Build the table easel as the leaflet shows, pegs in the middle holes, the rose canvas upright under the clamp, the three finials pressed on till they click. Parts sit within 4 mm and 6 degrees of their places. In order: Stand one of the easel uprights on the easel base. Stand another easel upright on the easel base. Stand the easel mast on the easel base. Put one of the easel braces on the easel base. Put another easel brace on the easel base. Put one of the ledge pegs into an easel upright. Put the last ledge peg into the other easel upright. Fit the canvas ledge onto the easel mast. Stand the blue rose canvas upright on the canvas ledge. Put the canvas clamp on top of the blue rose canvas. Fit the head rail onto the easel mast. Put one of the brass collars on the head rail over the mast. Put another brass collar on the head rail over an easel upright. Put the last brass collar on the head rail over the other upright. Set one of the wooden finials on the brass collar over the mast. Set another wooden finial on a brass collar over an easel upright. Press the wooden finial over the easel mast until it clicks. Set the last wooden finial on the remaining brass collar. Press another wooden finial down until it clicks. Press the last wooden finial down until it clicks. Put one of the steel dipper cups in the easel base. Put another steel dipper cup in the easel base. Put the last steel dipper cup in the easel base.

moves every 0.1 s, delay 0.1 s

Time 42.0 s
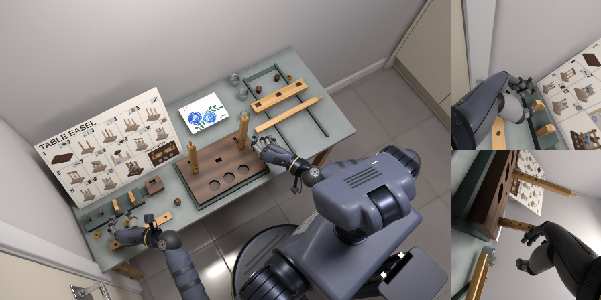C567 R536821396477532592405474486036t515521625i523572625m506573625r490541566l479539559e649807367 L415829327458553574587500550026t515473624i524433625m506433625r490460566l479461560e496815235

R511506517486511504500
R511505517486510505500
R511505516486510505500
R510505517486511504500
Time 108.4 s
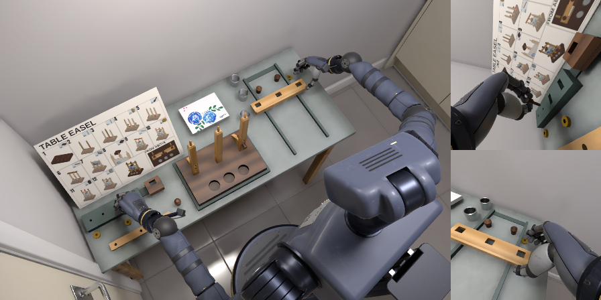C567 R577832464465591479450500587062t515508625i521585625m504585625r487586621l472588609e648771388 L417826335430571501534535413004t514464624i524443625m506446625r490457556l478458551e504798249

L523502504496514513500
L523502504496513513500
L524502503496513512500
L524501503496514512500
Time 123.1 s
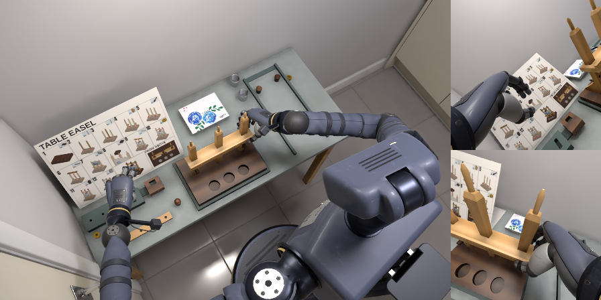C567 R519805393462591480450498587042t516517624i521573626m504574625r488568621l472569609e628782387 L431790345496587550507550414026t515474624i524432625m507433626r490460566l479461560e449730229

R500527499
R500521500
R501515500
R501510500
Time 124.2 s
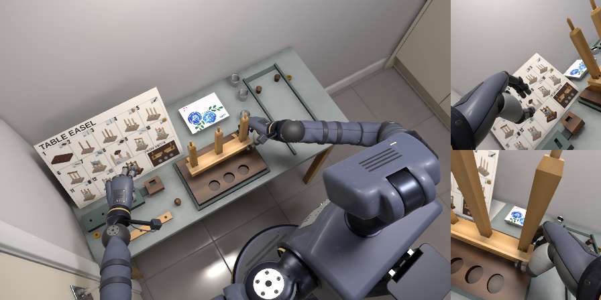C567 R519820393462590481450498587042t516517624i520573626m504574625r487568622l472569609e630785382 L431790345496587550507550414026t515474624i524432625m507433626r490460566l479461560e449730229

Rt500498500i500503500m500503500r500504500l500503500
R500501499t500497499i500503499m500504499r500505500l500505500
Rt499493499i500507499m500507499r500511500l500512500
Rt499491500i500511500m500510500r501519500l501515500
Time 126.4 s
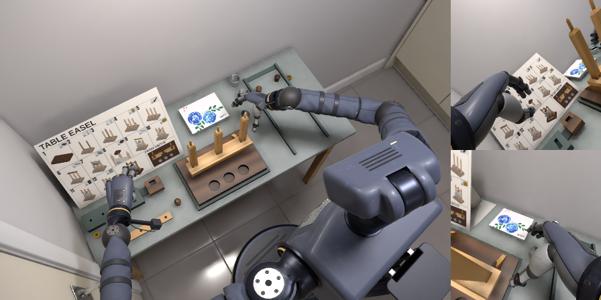C567 R517820418466589470445507583096t515483620i521613620m504612621r488611618l472611598e626776395 L431790345496587550507550414026t515474624i524432625m507433626r490460566l479461560e449730229

R456516526507501492500t499494496r500507495
R455518522510502491500t500498498e438498500
R457520517512503490500e439496495
R462521513512504490500e442496489
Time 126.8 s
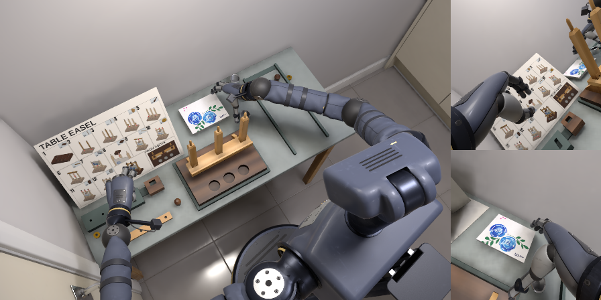C567 R501827429475594476446507584096t514471613i521623613m504623614r488622611l471620590e601776397 L431790345496587550507550414026t515474624i524432625m507433626r490460566l479461560e449730229

R473520507510504493500e455498488
R484517503507503496500
R493511501504501498500
hold
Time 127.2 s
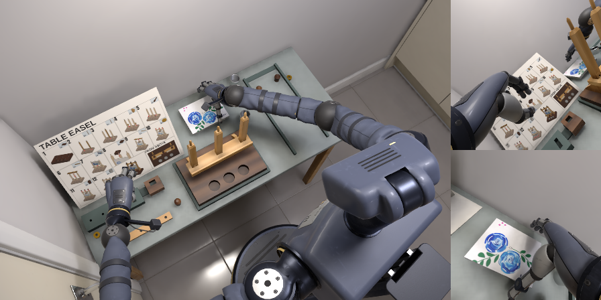C567 R487837435487599491450501587096t515470612i521623613m504624614r488624610l471620590e581774393 L430790345496587550507550414026t515474624i524432625m507433626r490460566l479461560e449730229

hold
hold
R500509500
R499517501
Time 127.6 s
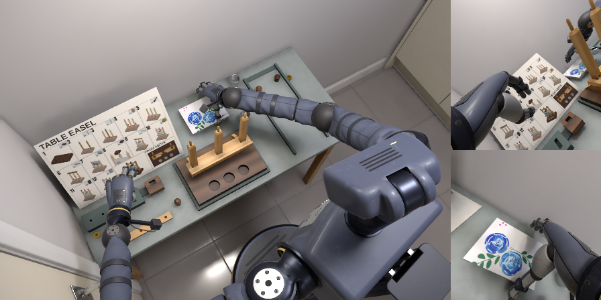C567 R486838435488599493450500587096t515470612i521623613m504624614r488624610l471620590e580774392 L431790345496587550507550414026t515474624i524432625m507433626r490460566l479461560e449730229

R499519500
R500516500
R501509500
R500503500501500500500
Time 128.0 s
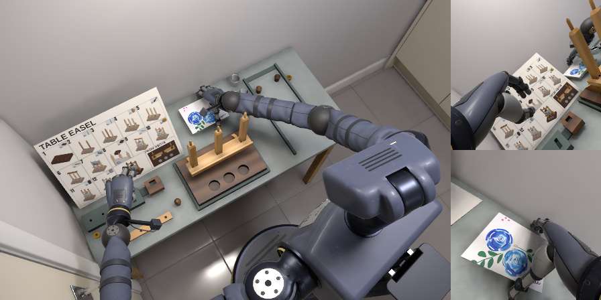C567 R486844436488599493450500587096t515470612i521623613m504624614r488624610l471620590e577775389 L431790345496587550507550414026t515474624i524432625m507433626r490460566l479461560e449730229

hold
Rt500503502i500496503m500495503r500497503l501496504
Rt500504503i500495504m500495504r500496503l501495505
Rm500495504r500496504l501495505
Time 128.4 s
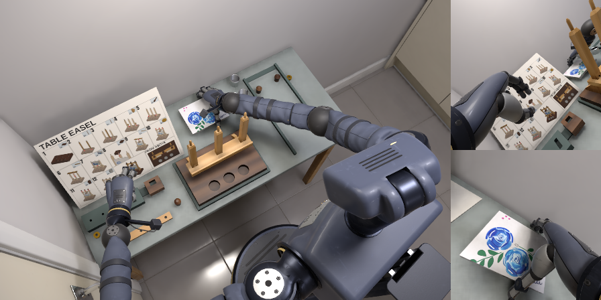C567 R486846436488599494450499587096t515470612i521623613m504624614r488624610l471620590e576775389 L431790345496587550507550414026t515474624i524432625m507433626r490460566l479461560e449730229

Rt500503502i500495504m500495504r500495504l500495504
Ri500495503m500495503r500495503l500495504
Rt500502501i500494503m500494503r500494504l500495504
Rt500504502i500494504m500494503r500494503l500495504
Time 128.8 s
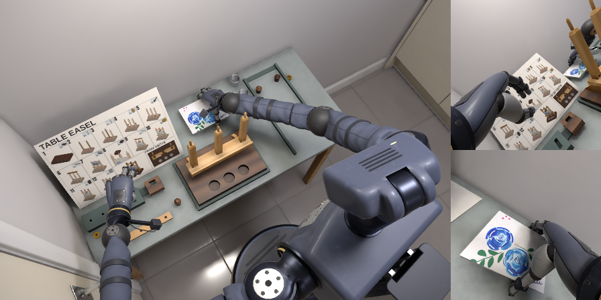C567 R486846436488599494450499587096t515475616i521616619m504616620r488617616l472612597e576775389 L431790345496587550507550414026t515474624i524432625m507433626r490460566l479461560e449730229

Rt500504502i501500500m500495503r500495503
Rt500502501i500501499m500496502r500495503l500493504
Rt500505502i500493503m500499500r500494503l500496502
Rt500515505i500488505m500496500r500497501l500498501
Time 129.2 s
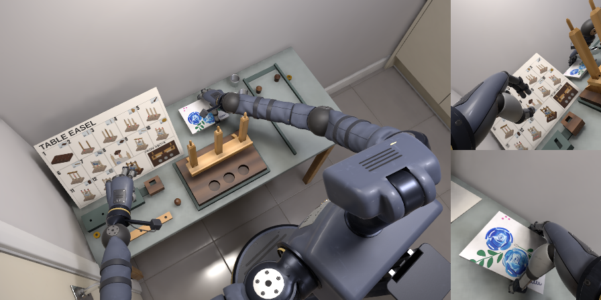C567 R486846436488599494450499587096t515478617i521614620m504611623r488611619l472606601e577775389 L431790345496587550507550414026t515474624i524432625m507433626r490460566l479461560e449730229

Rt499525507i500483506m500493501r500495501
Rt499527506i500482505m500492501
Rt498525506m500491501
hold
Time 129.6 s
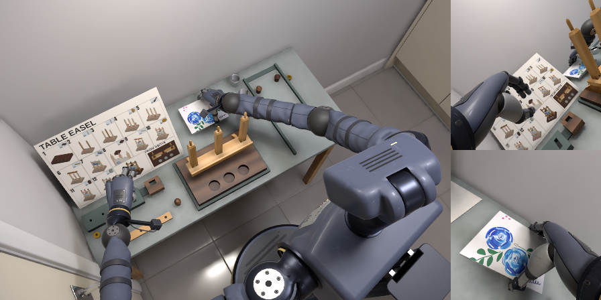C567 R486845436487599494450499587096t516480619i521613621m504611623r487611620l472605601e577775389 L431790345496587550507550414026t515474624i524432625m507433626r490460566l479461560e449730229

Rt497524505r501494502
hold
R500500500 L501500501t500502500i500498500m500498500
R500492500t496524505m501490502 L509499506501499500500
R501483501 L517498513503498500500
R507477505501501500500 L522493522506499501500
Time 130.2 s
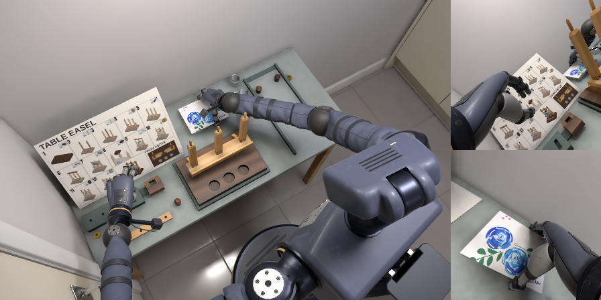C567 R486844435488599494450500587096t516481620i521613620m504611622r488611620l472606601e577775390 L432790346496586550507551414029t515475624i524431625m507431626r490460566l479461560e449730229

R516475509503502501500 L524488528508499502500
R527475513506503502500 L527481530508498502500
R536475515508503503500e545502514 L530474529506497501500e494501517
R542476513508503504500t496523505r501493502 L534470524502496500500e490486521
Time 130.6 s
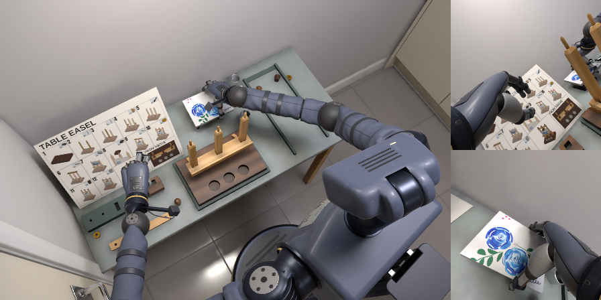C567 R493834439486599499453494588096t515481620i521613621m504611623r488611620l472606601e588776394 L442785357493581559508559420030t515476624i524430625m507431626r490460566l479461560e449738233

R545476510509503505500 L537470519498494500500
R546477505510503506500 L541474514495493499500
R546478500510503506500 L543477510494492498500
R547479495510503507500 L545481508493491498500
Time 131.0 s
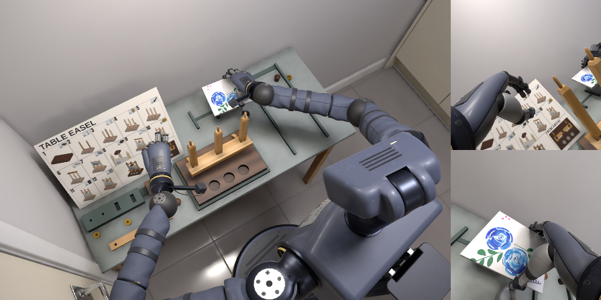C567 R512823444479597514458478588096t515481619i521613621m504611623r488611620l472606601e611776397 L459772366489581557516558420030t515476624i524430625m507431626r490460566l479461560e445732243

R547480490511502508500 L547486507491490498500
R545482483512502508500e554493486 L549491506491490498500e497496557
R543484477512501509500e551491483 L549496504492489497500e502499564
R540485471513500510500t497522505e548492478 L548502504492489497500e509505568
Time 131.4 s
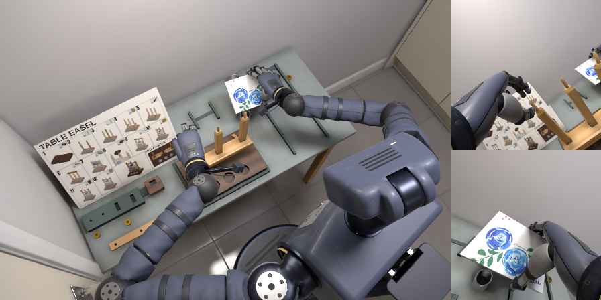C567 R532814440469590532466459584096t515481619i521613621m504611623r488611620l472606601e636774392 L479766369485588545529548417030t515476624i524430625m507431626r490460566l479461560e442730264

R536487465513500510500e543493474 L548508504493489497500e517511570
R529490459514499510500e535496472 L547515504494489497500e524516567
R523493454514498511500e527500471 L543521504495490497500e529521559
R516496452514498510500e519507470 L535526503496492498500e530524544
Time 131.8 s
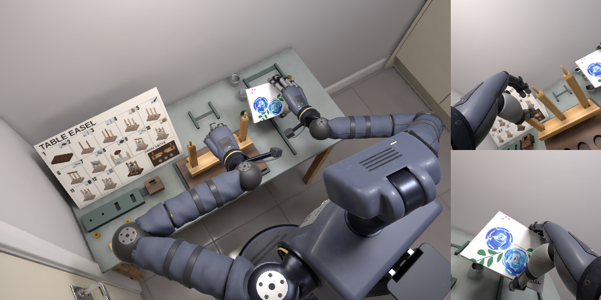C567 R547807426457576549473438573096t515481619i521612621m504611623r488611620l472606601e655771381 L500769370483593533545537419030t515476624i524430625m507431626r490460566l479461560e449734293

R507498451515497510500e509513470 L527529502497494499500e525523530
R498500450516497509500e500519470 L516525501499496499500e517518516
R490503451516496508500e491523472 L507520500e509512506
R480505454516496507500e482527475 L502511500500499500500
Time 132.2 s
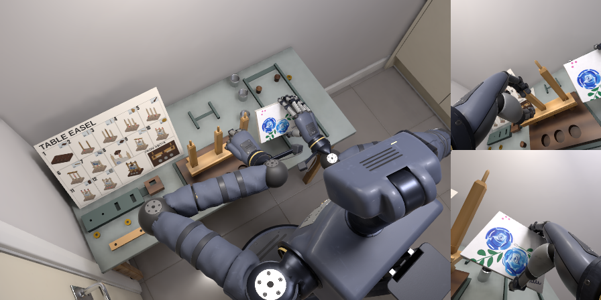C567 R551804405444555562481419556096t515481619i522612621m504611623r488611620l472606601e660776368 L513781371482595527553532422030t515476624i524430625m507431626r490460566l479461560e460744307

R473506459516496507500t497521505m500489502r501492502
R466507466516496506500
R462507471516497505500
R462504478516498504500
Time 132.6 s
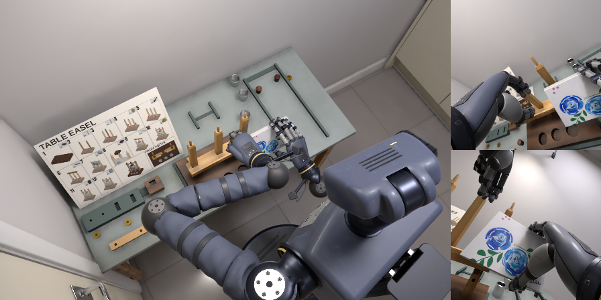C567 R540805387436533570488406533096t514480619i522612621m504611623r488611620l472605601e649788359 L513784371482595527554532422030t515476624i524430625m507431626r490460566l479461560e461745308

R467502484514498504500
R480500489510498503500
R492498492507499502500
R499498495504500501500
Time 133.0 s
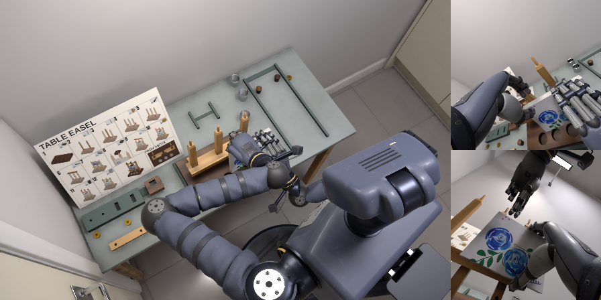C567 R526806380433513573493401512096t514480619i521612621m504611623r488611620l472605601e634796356 L513784371482595527554532422030t515476624i524430625m507431626r490460566l479461560e461745308

R500499499501500501500
Rt498521504i499482505l499500500
hold
L500502500
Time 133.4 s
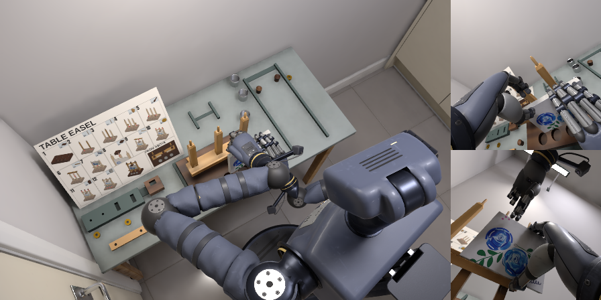C567 R526805379433510573495400508096t515480619i521612621m504611623r488611620l472605601e633796356 L513784371482595527554532422030t515476624i524430625m507431626r490460566l479461560e461745308

L500510500500501501500
L499518500
L499520500500501501500
L500518500
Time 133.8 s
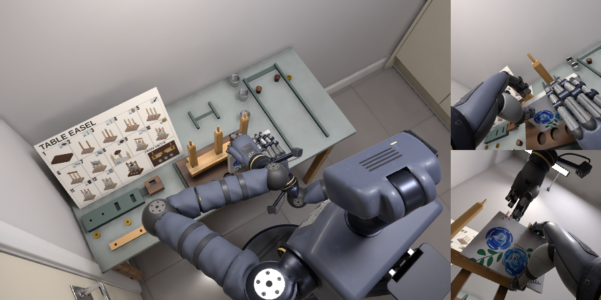C567 R526805379433510573495401509096t515481619i521612621m504611623r488611620l472606601e633796356 L513788371481594527553533422030t515476624i524430625m507431626r490460566l479461560e461747307

Rt496519504l500500501 L500510500
L500503500
hold
Lt500495500i500504500m500505500
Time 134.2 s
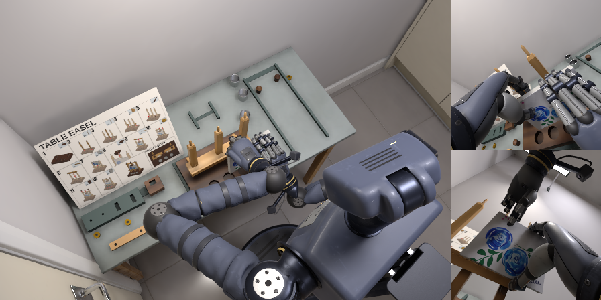C567 R526805379433510573495401509096t515481619i521612621m504611623r488611620l472606601e633796356 L513793371481594527552533421030t515476624i524430625m507431626r490460566l479461560e461749306

Lt500494500m500506500
Li500504500m500506500
Lt500495500i500504500m500506499
Lt500496500i500504500m500506499
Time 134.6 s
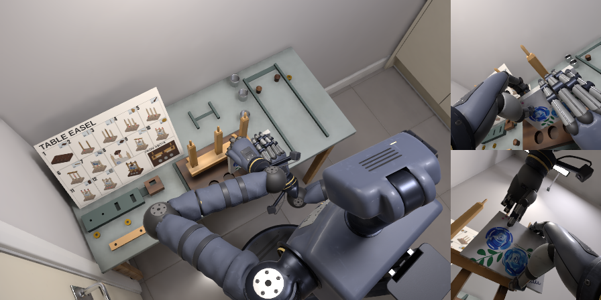C567 R526805379433510573495401509096t515481619i521612621m504611623r488611620l472605602e633796356 L513793371481594527552533421020t515471624i524434625m507436626r490460566l479461560e461750306

Lt500496500i500504500m500506500
Lt500501500i500505500m499500500
Li500505500
Rt496518504m501489502r500492503l500502499 Li500503500m500499499
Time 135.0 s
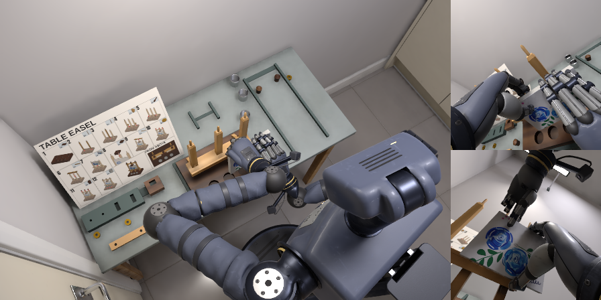C567 R526805379433510573495401509096t515480619i521612621m504611623r488611620l472605602e633796356 L513793371481594527552533421014t515469625i524438625m507440626r490460566l479461560e461749306

Lt501489497i499502499m500506498r500500499l500500499
Lt501481494i498506497m500510496r500500497l500500497
Rr501490503l500498501 Lt502476492i498509496m499512495
Lt502478492r500500497l501500497
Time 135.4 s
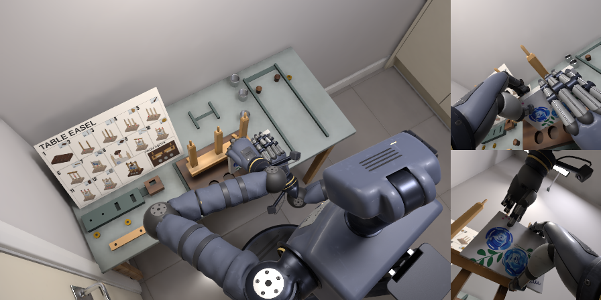C567 R526805379433510573495401508096t515480619i521612621m504611623r488611620l472607601e633796356 L513793371481594527552533421012t515467624i524440625m506441625r490460565l479461559e461750306

Lt502479493m499512495r500500497l501499497
Lt502480493
L500499500500500500500r500500497l500500498
Lr500499497l500500498
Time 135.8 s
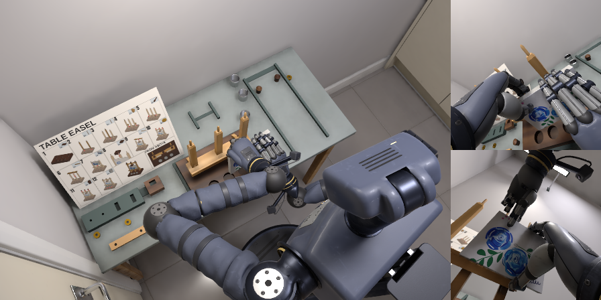C567 R526805379433510573495400508096t515480619i521612621m504611623r488610620l472604602e633796356 L513793371481594527552533421011t515466624i524440625m506441625r490460561l479460555e461750306

Rt498513503i499486504m500492501r500493502l500498501 L500500500
Rt499504502i500495502m500497501r500498501l500500501
Rt500499500i500501500m500501500r500501500l500501499 Lr500499498l500499498
Rt500498499i500502499m500502499r500502499l500502498
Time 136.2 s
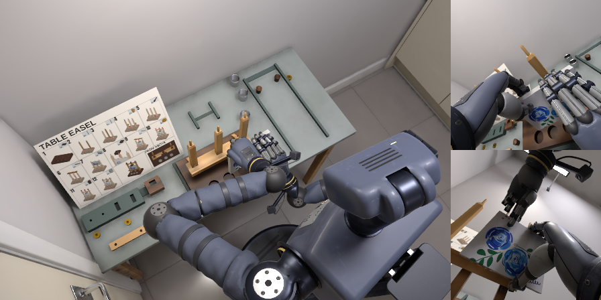C567 R526805379433510573495400508096t515479619i521612621m504611623r488611620l472604602e633796356 L513793371481595526552533421011t515466624i524440625m506441625r490459558l479460553e461749306

Rt499498498i500503498m500503498r500503498l500504497
Rt500493495i500510492m500511492r500511492l499512491 Lr499499499l500499499
Rt502492494i500509493m500511492r500509493l499512491
Rt499494496r500507494l498513489
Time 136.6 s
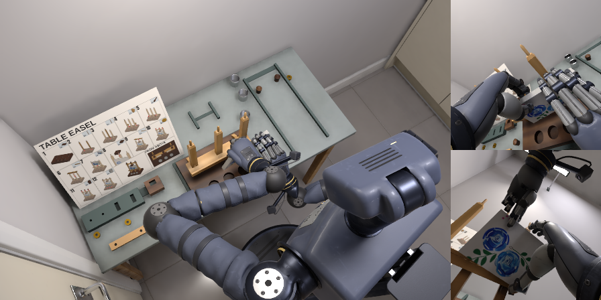C567 R526805379433510573495401509096t515476617i521616618m504615620r488615617l473606601e633796356 L513793371481594527552533421009t515466624i524441625m506443625r490458557l478459551e461750306

Rt500498498r500504497
Rr500503498
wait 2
Rl499503497
hold
Rl499503497
hold
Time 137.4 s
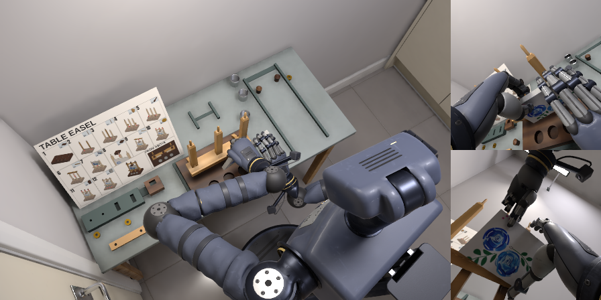C567 R526805379433510573495401509096t515471613i521623613m504624614r488624611l472618592e633796356 L513793371481594527552533421009t515466624i524441625m506443625r490458556l478459551e461750306

R501500498
R507499493
R514498487
R522498490
R529498497
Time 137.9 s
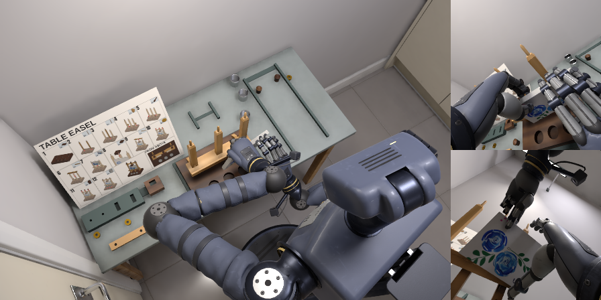C567 R528805377433510573495401509096t515471613i521623613m504624614r488624611l471618591e636795355 L513793371481594527552533421009t515466624i524441625m506443625r490458556l478459551e461750306

R533499509
R536500518
R538500522
R538500522 Lt501480492r500499500
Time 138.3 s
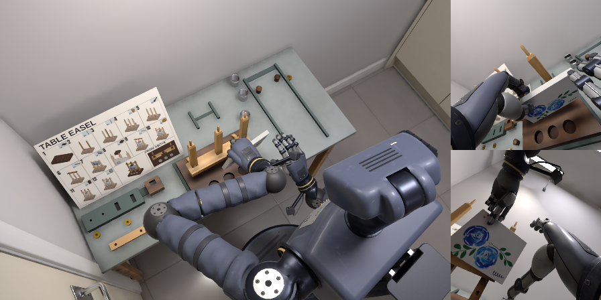C567 R543804379432510573494401509096t515471613i521623613m504624614r488624611l471618591e647789359 L513793371481594527552533421009t515466624i524441625m506443625r490458556l478459551e461750306

R537499523500501499500
R533499524498501498500
R519497527493501494500
R503495530489502490500
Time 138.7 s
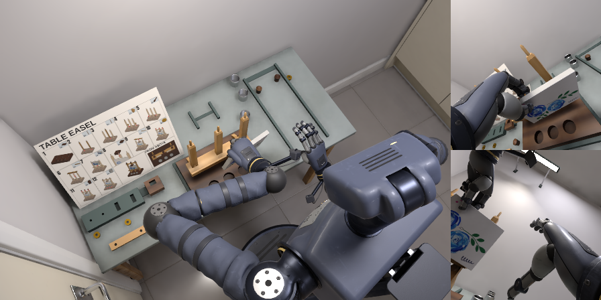C567 R559804389433512573493401510096t515471613i521623613m504624614r488624611l471618591e658779366 L513793371481594527552533421009t515466624i524441625m506443625r490457556l478459551e461750306

R495493530487503488500
R493492531487503488500 L498499499
R492493531487502487500 L491494495501503499500
R492493532487502487500 L482489491502506499500t500481493e478483476
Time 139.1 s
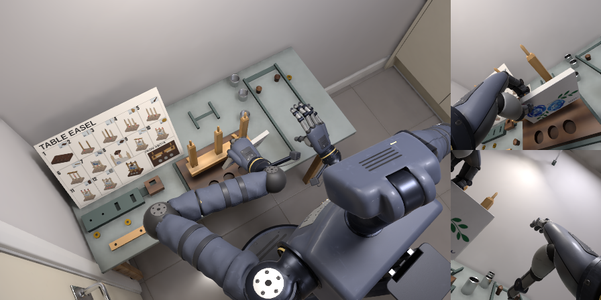C567 R559802402439537571477407529096t515470613i521623613m504624614r488624611l471618591e663769373 L513793371481594527552533421009t515466624i524441625m506443625r490457556l478459551e461749306

R492494533486503488500 L474484487504506501500e474479468
R492495534486503488500 L470481485506505503500e475481462
R494496536486502488500 L473485488506503503500e481485466
R495498537486502488500 L479492493504501502500e490489477
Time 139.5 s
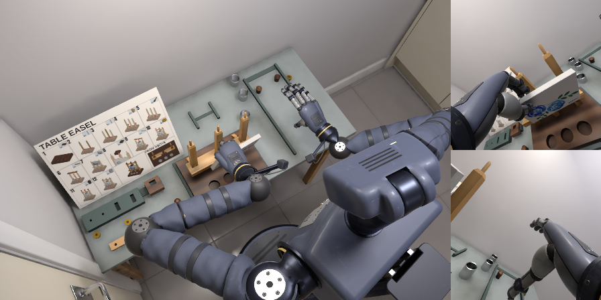C567 R556801417451561562462421549096t515470613i521623613m504624614r488624611l471618591e664761382 L502786366482592534545538419009t515466624i524441625m506443625r490457556l478459551e451742292

R497501539486502489500 L489497498e496496488
R499504540485502490500 Le499500496
R500507541484502490500 L500500500
R501509542484502490500
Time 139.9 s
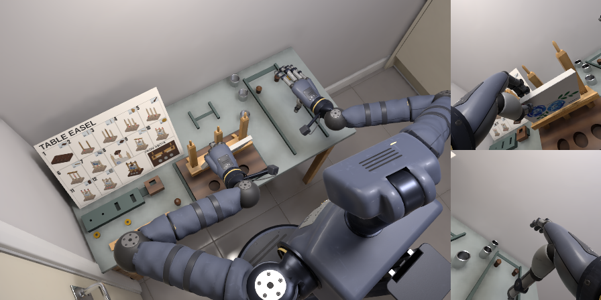C567 R555802434464581547452441565096t515470613i521623613m504624614r488624611l471618591e661753391 L497784365480591537544542420009t515466624i524441625m506443625r490457556l478459551e448739286

R504513542484502491500
R507518543483502492500
R510523543483502494500
R512527542483503495500
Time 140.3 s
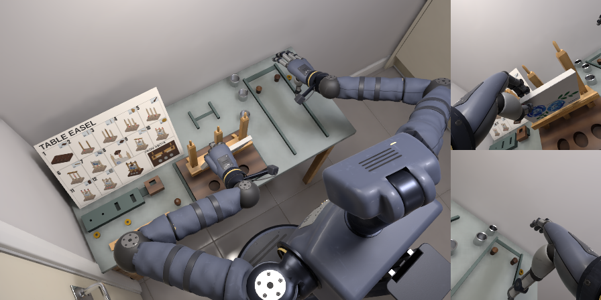C567 R557809452478594526447466578096t515470613i521623613m504624614r488624611l471618591e655749398 L497784364480591537544542420009t515466624i524441625m506443625r490457556l478459551e448739286

R515532539484503496500
R515535536485502497500
R515536530488502498500
R514534524490502500500
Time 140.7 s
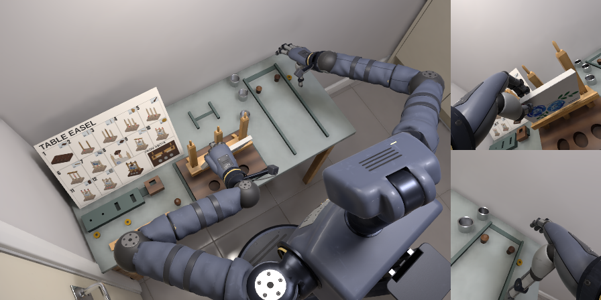C567 R563823469485599502449490585096t515470613i521623613m504624614r488624611l471618591e645750404 L497784364480591537544542420009t515466624i524441625m506443625r490457556l478459551e448739286

R511529515493502500500
R507521508497501500500
R504512503
R502504501
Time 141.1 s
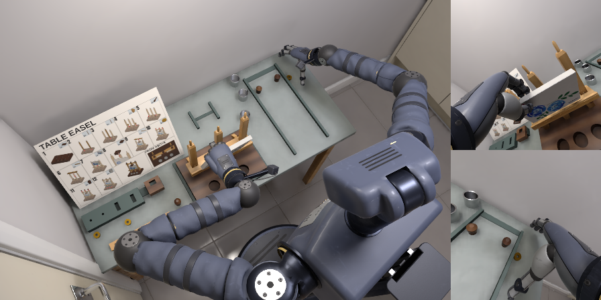C567 R568836476484598491450500587096t515470613i521623613m504624614r488624611l471618591e637754406 L497784365480591537544542420009t515466624i524441625m506443625r490457556l478459551e448739286

Lm500511494
hold
hold
Rt500502501i499498502m500492502r500498501
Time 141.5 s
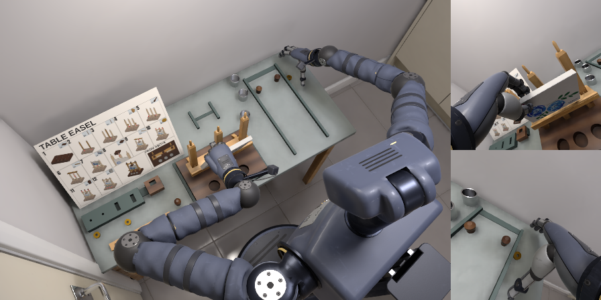C567 R568837476484598492450500587096t515470613i521623613m504624614r488624611l471618591e636755406 L497784364480591537544542420009t515466624i524442624m507443625r490457556l478459551e448739286

Rt500506505i497493506m500462503r499476507l500494505
Rt500512508i495487509m501433484r500436496l503461515
Rt497515508i495485508m502435465r502425470l506429497
Rt501511505i497489505m501461460r503446454l507432464
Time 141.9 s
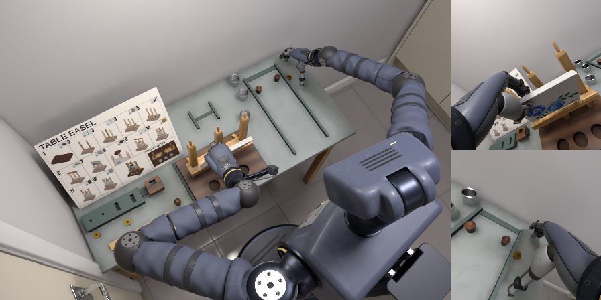C567 R568837476485598492450500587096t515476617i518617618m505583615r487594617l472606601e636755406 L497784364480591537544542420009t515466624i524442624m507443625r490457556l478459551e448739286

Rl504464456
Rt501502501r501496481l502492471
Rm500499497r500499493l501499494
Rr500500495l501500496
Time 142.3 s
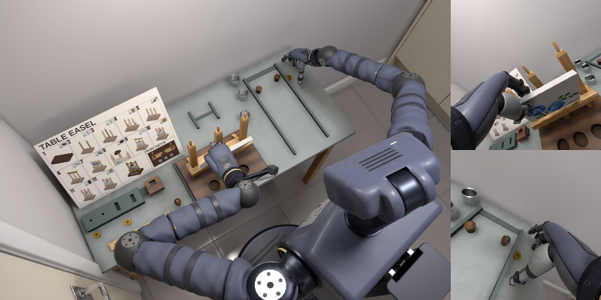C567 R568837476485598492450500587073t516487623i515606623m506544576r490540571l478539563e636755406 L497784364480591537544542420009t515466624i524442624m507443625r490457556l478459551e448739286

Rr500500498l500500498
hold
Rl500500499
Lt502481493i499507498
L499501501500501501500
L498506503501504501500
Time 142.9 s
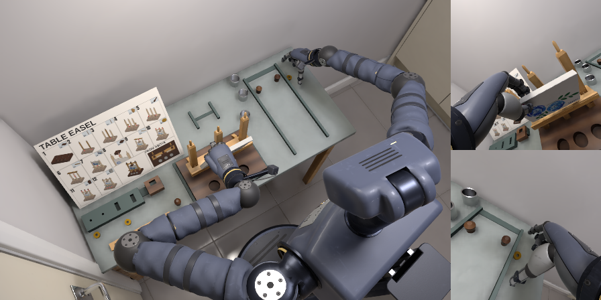C567 R568837476485598492450500587073t515487623i515606623m506544575r490540566l479539560e636755406 L497784364480591537544542420009t515466624i524442624m507443625r490457556l478459551e448739286

L496508506501505501500
L494505509500504500500
L495504509
L497506506
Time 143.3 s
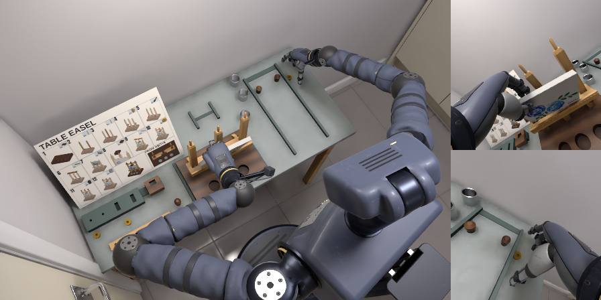C567 R568837476485598492450500587073t515487623i515606623m506544575r490540566l479539560e636755406 L495787367482590538538543418009t515466624i524442625m507443624r490457556l478459551e447739284

L499509502e501502501
L500510500
L499509501
L497507503
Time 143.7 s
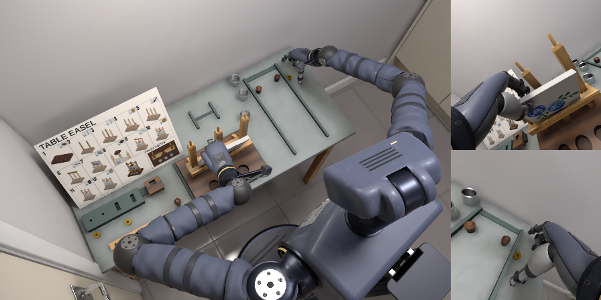C567 R568837476485598492450500587073t515487623i515606623m506544575r490540566l479539560e636755406 L494790369482590538538543418009t515466624i524442625m507443624r490457556l478459551e447740284

L495505505
L494502506
L493501507
L493500508
